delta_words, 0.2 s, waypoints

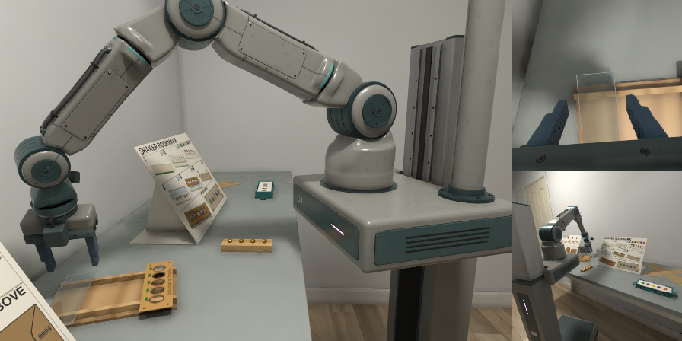R -370 294 585, -8 95 30, 97 0 25, 68. Base. Camera 362, -1 20 98, 100 3 0

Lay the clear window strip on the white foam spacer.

R right 2 down 11 near 5 B500500500
